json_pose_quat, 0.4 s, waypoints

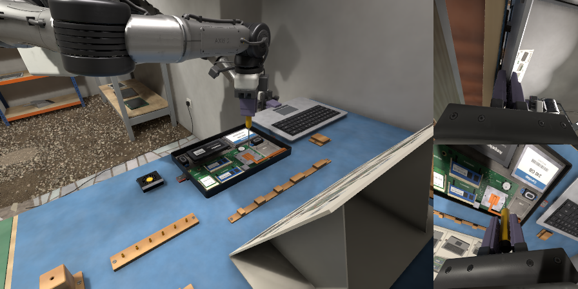R 575 -100 146, 0 0 -100, 7 100 0, 16. L 639 231 12, 75 -66 0, 0 0 100, 5. Base. Camera 659 -672 406, -26 80 -54, 96 26 -7
{"right": {"position": [0.575, -0.100, 0.146], "rotation": [0.001, 0.033, 0.999, -0.001], "gripper": 0.016}, "left": {"position": [0.639, 0.231, 0.012], "rotation": [0.643, 0.645, 0.293, 0.292], "gripper": 0.005}, "base": [0.000, 0.000, 0.000]}

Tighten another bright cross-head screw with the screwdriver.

{"right": {"position": [0.575, -0.100, 0.139], "rotation": [0.001, -0.124, 0.992, 0.000], "gripper": 0.000}, "left": {"position": [0.639, 0.231, 0.013], "rotation": [0.643, 0.644, 0.293, 0.293], "gripper": 0.000}}
